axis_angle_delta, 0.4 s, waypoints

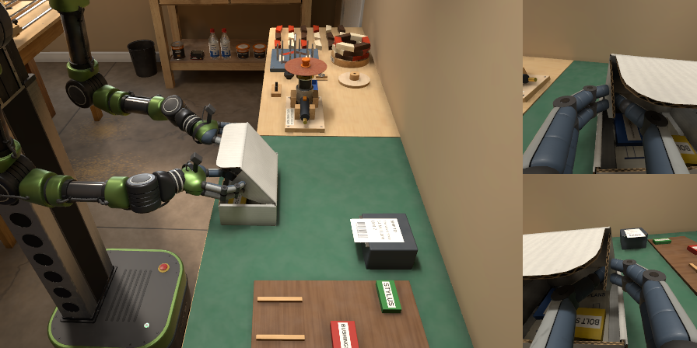R 552 -156 131, 98 7 -20, 7 -100 0, 0, tips 0 -9 145, 12 8 146, -12 6 146. L 551 44 132, 98 -5 -20, -5 -100 0, 0, tips 0 8 145, 12 -8 146, -12 -7 145. Base. Camera 674 -935 813, -6 77 -64, 100 6 -3

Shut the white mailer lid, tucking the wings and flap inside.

right position: -0.5 0.0 -1.2; rotation: 0.08 -0.96 0.26 2.8; gripper: 0.1; thumb: 0.0 1.2 -0.6; index: 0.0 -1.1 -0.4; middle: 0.0 -0.6 -0.3
left position: -0.6 0.1 -1.3; rotation: 0.12 -0.98 -0.14 2.7; thumb: 0.0 -1.0 -0.5; index: 0.0 1.4 -0.6; middle: 0.0 0.6 -0.2
base: 0.0 0.0 0.0
